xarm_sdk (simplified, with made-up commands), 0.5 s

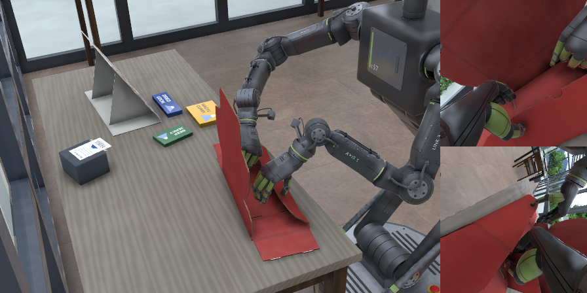R 526 -91 19, 49 1 -87, -8 100 -4, 0, tips 20 31 121, 21 46 124, 5 38 121, -12 47 122, -28 88 110. L 517 99 54, 9 -2 -100, -99 12 -10, 56, tips 16 -13 124, 21 -84 125, 4 -84 125, -12 -85 122, -28 -87 109. Base. Camera 1037 1166 975, -28 -80 -54, -93 37 -7
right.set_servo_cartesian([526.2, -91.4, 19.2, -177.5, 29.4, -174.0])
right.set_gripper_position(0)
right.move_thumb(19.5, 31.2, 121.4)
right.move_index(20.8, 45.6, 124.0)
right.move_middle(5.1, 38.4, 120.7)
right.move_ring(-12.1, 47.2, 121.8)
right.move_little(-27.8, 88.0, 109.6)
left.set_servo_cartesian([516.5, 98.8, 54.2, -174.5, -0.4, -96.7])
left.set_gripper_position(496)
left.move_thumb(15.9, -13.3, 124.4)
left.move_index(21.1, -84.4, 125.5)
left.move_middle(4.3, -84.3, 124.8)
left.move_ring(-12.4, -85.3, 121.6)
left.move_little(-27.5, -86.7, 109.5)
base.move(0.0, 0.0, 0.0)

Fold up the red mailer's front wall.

right.set_servo_cartesian([521.2, -93.8, 0.8, -177.3, 28.3, -173.2])
right.move_thumb(18.8, 56.1, 111.7)
right.move_index(18.2, 28.4, 114.7)
right.move_middle(5.4, 36.9, 120.4)
right.move_ring(-12.1, 48.1, 121.8)
right.move_little(-27.7, 88.7, 109.7)
left.set_servo_cartesian([451.5, 106.0, 66.2, -174.1, -0.4, -96.5])
left.set_gripper_position(445)
left.move_thumb(18.0, -18.5, 123.6)
left.move_index(21.0, -84.2, 126.3)
left.move_middle(4.3, -83.8, 124.8)
left.move_ring(-12.5, -85.2, 121.6)
left.move_little(-27.4, -87.3, 109.5)
